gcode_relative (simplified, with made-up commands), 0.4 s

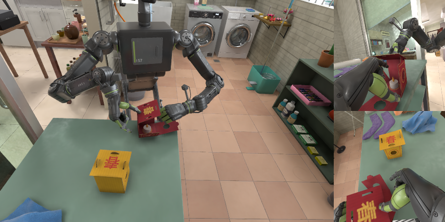R 455 -128 100, 13 73 -67, 72 -53 -45, 52, tips 16 1 124, 15 92 125, 6 43 74, -10 40 66, -21 39 60. L 414 -20 62, -17 -76 -63, -50 62 -60, 62, tips 15 5 124, 15 -100 125, 6 -44 74, -10 -40 66, -21 -39 60. Base. Camera 1010 -165 619, -73 24 -64, 26 96 6

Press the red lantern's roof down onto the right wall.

T1 G91 G1 X0.0 Y0.0 Z0.0 A0.0 B0.0 C0.0 S49.8
T2 G91 G1 X7.8 Y-22.4 Z-4.3 A-2.6 B-0.9 C-0.6 S61.7
